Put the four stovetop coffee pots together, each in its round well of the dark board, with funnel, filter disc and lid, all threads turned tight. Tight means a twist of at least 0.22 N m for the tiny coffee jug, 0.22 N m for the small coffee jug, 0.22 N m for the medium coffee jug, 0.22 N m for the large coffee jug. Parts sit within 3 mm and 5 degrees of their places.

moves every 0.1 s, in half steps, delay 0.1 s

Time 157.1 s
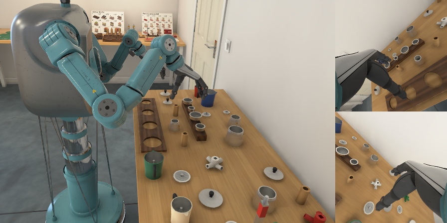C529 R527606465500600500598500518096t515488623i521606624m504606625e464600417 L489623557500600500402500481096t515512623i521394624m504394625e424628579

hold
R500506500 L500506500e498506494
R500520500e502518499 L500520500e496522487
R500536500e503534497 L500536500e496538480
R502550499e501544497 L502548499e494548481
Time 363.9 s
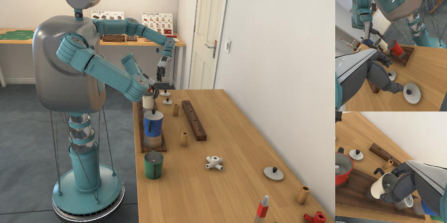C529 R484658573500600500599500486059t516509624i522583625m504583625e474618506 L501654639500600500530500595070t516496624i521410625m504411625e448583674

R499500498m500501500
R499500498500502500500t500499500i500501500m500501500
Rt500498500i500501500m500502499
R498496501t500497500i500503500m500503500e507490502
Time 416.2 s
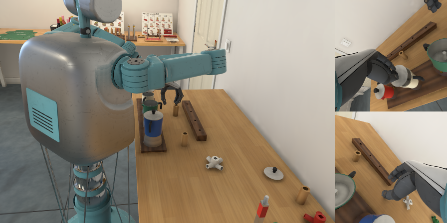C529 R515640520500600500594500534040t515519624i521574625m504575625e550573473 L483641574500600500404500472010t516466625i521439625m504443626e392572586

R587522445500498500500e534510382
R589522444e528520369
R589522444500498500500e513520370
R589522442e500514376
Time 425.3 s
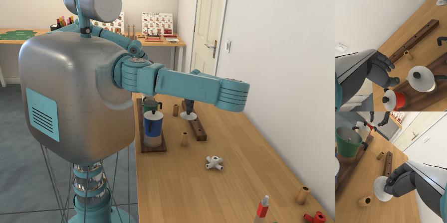C529 R533644510500600500518500598010t515532624i521557625m504558625e555580419 L490642586500600500401500484030t516476624i521431625m504430625e397574585

R409486556500472500500t502511497i499494498
R409488556500472500500
R409488558500474500500e498494608
R409488558500474500500e492488607
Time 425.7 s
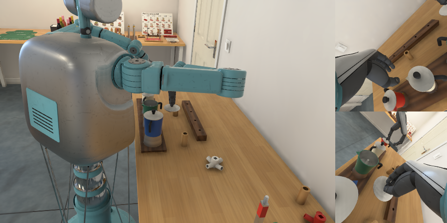C529 R513641522500600500497500600010t516532624i521557625m504557625e558579441 L490642586500600500401500484030t516476624i521431625m504430625e397574585

R411490556501474502500e484492602
R416496552501476502500e476498596 L500500500
R437504539500480500500
R461512523500488500500
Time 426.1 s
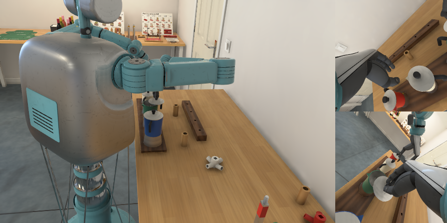C529 R492639535500600500476500597010t516532624i521557625m504557625e553578467 L490642587500600500401500484030t516476624i521431625m504430625e397574585

R484510509
hold
hold
R500500500
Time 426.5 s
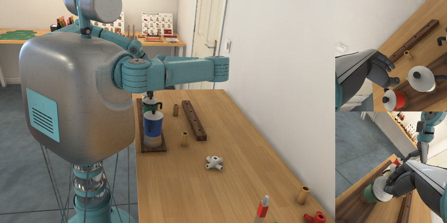C529 R488641537500600500473500596010t516532624i521557625m504557625e552579469 L490642587500600500401500484030t516476624i521431625m504430625e397574585

Rt500510497
R500502500
R499506498
R499510498
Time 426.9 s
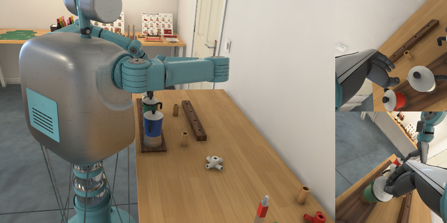C529 R488641537500600500473500596010t516532624i521557625m504557625e552579470 L490642587500600500401500484030t516476624i521431625m504430625e397574585

R499510498
R500510500
R500512500
R500510500
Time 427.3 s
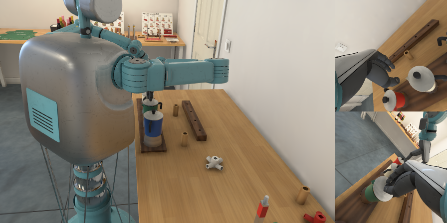C529 R488643537500600500473500596010t516532624i521557625m504557625e552581470 L490642587500600500401500484030t516476624i521431625m504430625e397574585

hold
hold
R500502500t500508498i500495499m500497499 L511486503
Rt500503499i500498499m500499499 L525470505
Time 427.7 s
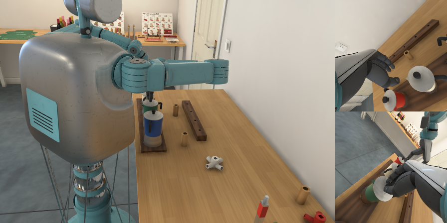C529 R488644537500600500473500596010t516532624i521557625m504557625e552581470 L491641587500600499401500483030t516476624i521431625m504430625e398574585

Rt500499500i500501500m500501500 L542450508e537478490
Rt500499500m500501500 L553436508e544472486
R500500500t500498500i500502500m500502500 L546444506502500499500e540480487
R500494500t500498500i500503500m500503500 L531462505e524486490
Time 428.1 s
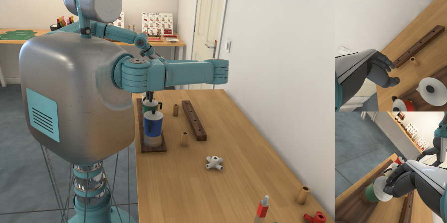C529 R488644537500600500473500596013t516531624i521559625m504559625e552581470 L500631588500600500401500484030t516476624i521431625m504430625e404570583

R500478500t500495500i500507500m500507500 L514482504
R503462501t500493500i500509500m500509500
R522444503t500496500 L500500500
R549432508i500504500
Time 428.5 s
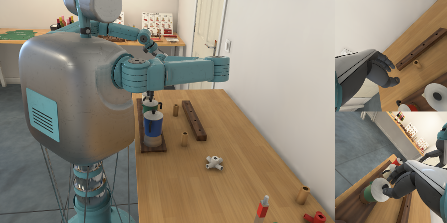C529 R490637538500600500473500596029t516524624i521568625m504568625e552576468 L503627589500600500401500484030t516476624i521431625m504430625e407568582

R576450514
R591476517m500501500
R578492515502498499500e509492463
R554496510e505494477
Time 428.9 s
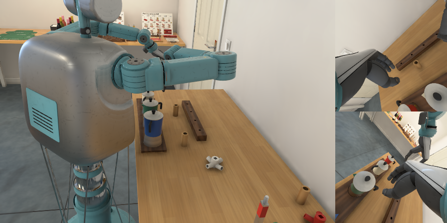C529 R507629541500600500473500596030t515524624i521569625m504569625e555572458 L503627589500600500401500484030t516476624i521431625m504430625e407568582

R525498505e503498489
hold
R500502500
R500502500
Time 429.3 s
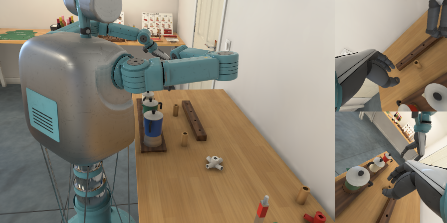C529 R510629541500600501472499596030t516524624i521569625m504570625e555572457 L502627589500600500401500484030t516476624i521431625m504430625e407568582

hold
hold
R499500498
R499500498
hold
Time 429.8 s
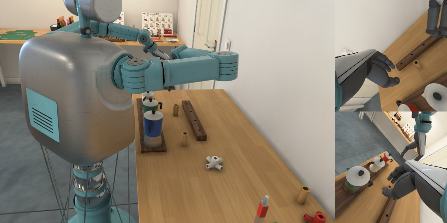C529 R510629541500600501472500596030t516524624i521569625m504570625e555572457 L503627589500600500401500484030t516476624i521431625m504430625e407568582

hold
hold
hold
hold
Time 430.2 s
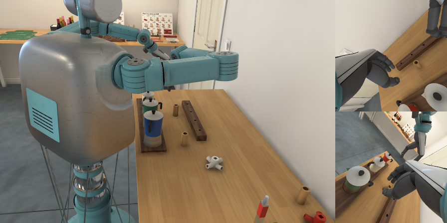C529 R510629541500600501472500596030t516524624i521569625m504570625e555572457 L503627589500600500401500484030t516476624i521431625m504430625e407568582

hold
hold
hold
hold
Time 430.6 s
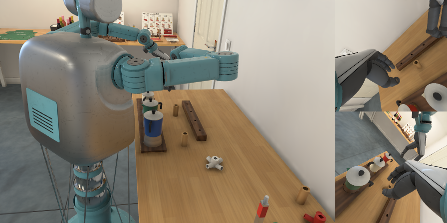C529 R510629541500600501472500596030t516524624i521569625m504570625e555572457 L503627589500600500401500484030t516476624i521431625m504430625e407568582

done
